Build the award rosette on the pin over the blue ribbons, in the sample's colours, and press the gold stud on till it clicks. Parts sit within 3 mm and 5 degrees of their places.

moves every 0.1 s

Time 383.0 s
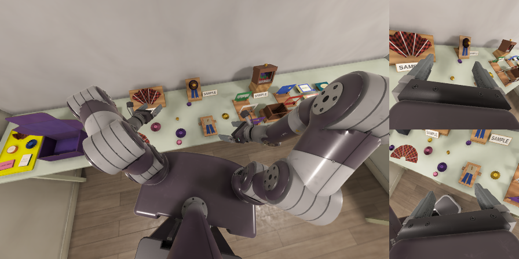C566 R543652316451575544571504571094e564542273 L442663363532537587594477475094e434575298

L500499499
R495504502
R486512505500499499500
R475521510499498499500e490515525
R467528514499498498500
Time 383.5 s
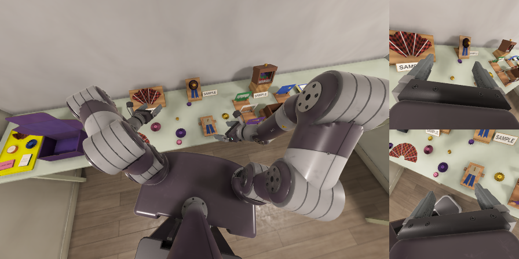C566 R535658319452577542570504572094e562545279 L442662363532537587594477475094e434575299

R462533517499497498500
R461534517500497498500
R461533516500497498500
R461533516499498497500
R461534516499498497500 L501499499
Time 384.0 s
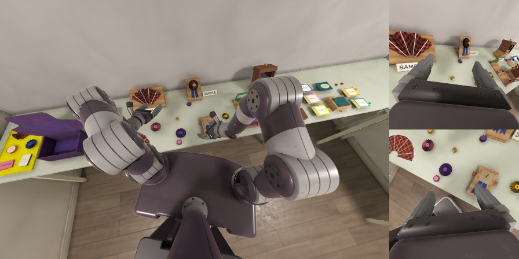C566 R515677328454580538566502575094e547560294 L442662363532537587594477475094e434575298

R461534516499497498500
R461534516499497498500
R461533517500497498500
R461533517500497498500
R461533516499497498500
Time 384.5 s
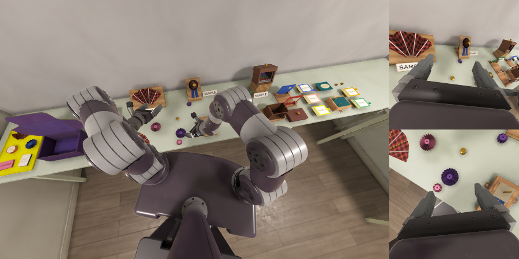C566 R495695337456583534562501579094e530578302 L442662363532537587594477475094e434575298

R462533516499498498500 L501499499
R464532516499498498500
R468528514500498499500
R473523512500498499500
R480517509500498499500
